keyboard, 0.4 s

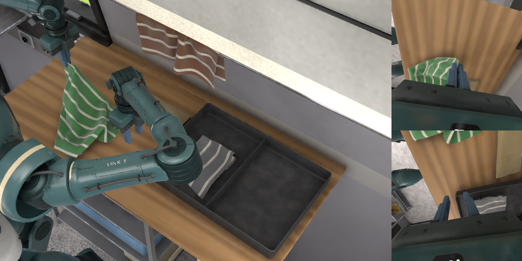R -169 1145 918, 0 100 0, 61 0 79, 33. L -401 1152 1213, 0 100 0, 62 0 79, 3. Base. Camera 1290, 0 78 63, 100 0 0

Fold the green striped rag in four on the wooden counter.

L> a29 r7 w22 x1
